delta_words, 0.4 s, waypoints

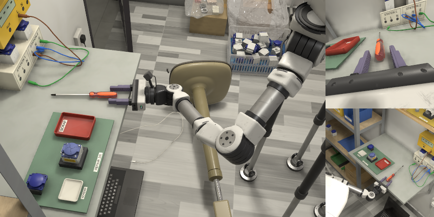R -179 1054 878, -100 2 1, 1 0 100, 49. Base. Camera 1066, 0 79 61, 100 0 0

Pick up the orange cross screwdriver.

R left 5 down 1 tipaway 0 close 40 B500500500
